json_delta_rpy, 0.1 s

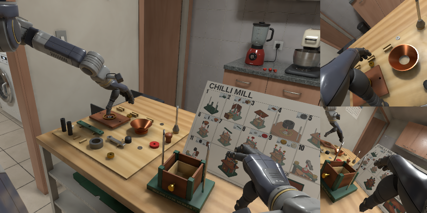R 580 -140 1034, 5 65 -75, 26 72 64, 96, tips 15 -12 123, 21 106 124, 4 106 125, -13 107 122, -28 104 102. L 419 421 990, 1 2 -100, -81 -59 -2, 96, tips 15 22 117, 21 -116 118, 4 -116 120, -13 -117 115, -28 -114 96. Base. Camera 270 -473 1392, 31 86 -40, 94 -33 3

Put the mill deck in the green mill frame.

{"right": {"position": {"x": -0.1, "y": 0.3, "z": 0.1}}, "left": {"position": {"x": -7.7, "y": 18.1, "z": -6.5}}}
